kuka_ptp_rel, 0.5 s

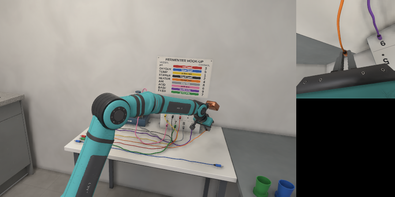R joints 32 18 87 3 34 -8, 839 -487 120, 57 -32 -76, 46 89 -4, 12. Camera -336 -468 652, 91 30 -30, 33 -94 4

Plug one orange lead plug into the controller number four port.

PTP_REL {A1 -1.37, A2 -0.38, A3 1.37, A4 22.55, A5 2.43, A6 -30.79}
GRIP(0.0)
